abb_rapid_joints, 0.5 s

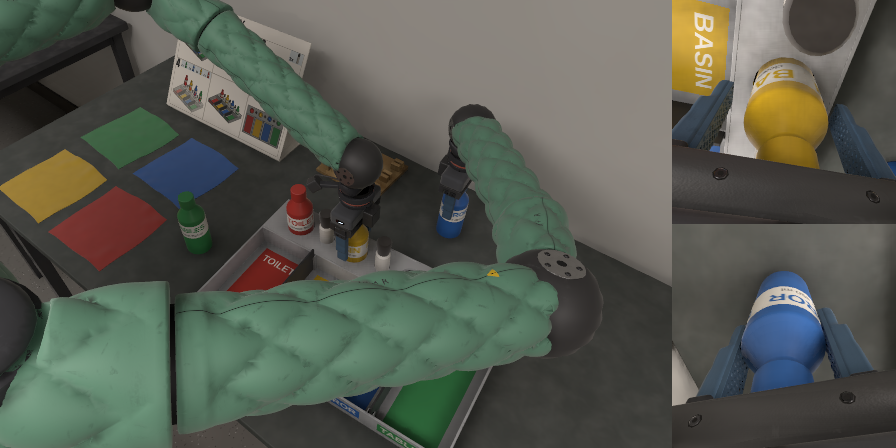R joints 76 39 -94 76 82 -75 -56, 911 -281 84, 0 0 -100, -100 -9 0, 55. L joints 90 6 -117 92 89 -63 1, 694 -174 89, 0 0 -100, 100 9 0, 80. Torso joints 798. Base. Camera 121 -577 922, 52 41 -75, 62 -79 0
T_ROB_R: MoveAbsJ [75.8,38.6,-93.9,76.1,81.7,-74.9,-56.3], vmax, fine, tool0;
T_ROB_R: g_MoveTo 54.7;
T_ROB_L: MoveAbsJ [90.3,6.2,-117.3,92.0,88.5,-62.7,1.4], vmax, fine, tool0;
T_ROB_L: g_MoveTo 80.1;
Set_torso [798.3];
Set_base [0.0,0.0,0.0];

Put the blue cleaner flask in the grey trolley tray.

T_ROB_R: MoveAbsJ [76.4,38.7,-94.4,76.3,82.1,-74.7,-56.2], vmax, fine, tool0;
T_ROB_R: g_MoveTo 44.9;
T_ROB_L: MoveAbsJ [95.7,7.8,-114.2,95.6,92.8,-66.1,1.3], vmax, fine, tool0;
Set_torso [794.2];
